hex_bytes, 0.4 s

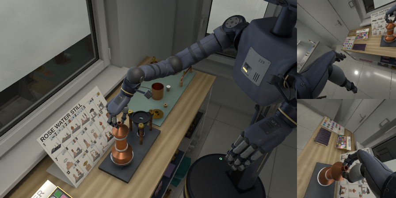R -113 787 726, -1 100 -1, -74 -2 -67, 16, tips 14 31 124, 24 62 126, 6 61 125, -10 43 56, -22 42 51. L 280 557 410, 0 100 0, 94 0 33, 96, tips 15 12 123, 21 -106 124, 4 -106 125, -13 -107 122, -28 -104 102. Base. Camera 1077, 1 66 75, 100 -2 0

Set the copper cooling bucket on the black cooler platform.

8008008008008008003F980B68E8007FC9727F880197F8038047E98508077E3843800800800800800800000800800800800800800800800800800800800800800800800800800
